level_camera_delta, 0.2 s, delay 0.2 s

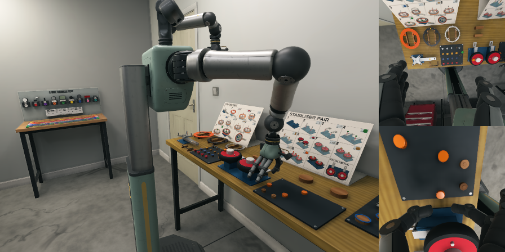R 342 437 822, -1 100 0, -87 -1 -50, 31, tips 0 -25 129, 23 102 129, 0 23 131, -23 102 129. L 166 -34 1352, 0 100 0, 36 0 -93, 126, tips 0 76 145, 23 -74 147, 0 -74 147, -23 -74 147. Base. Camera 495, -1 24 97, 100 3 0

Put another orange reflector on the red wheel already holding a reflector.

R500523501500500499500t500500500i500500500m500500500r500500500 L500500501500500500500 B500500500
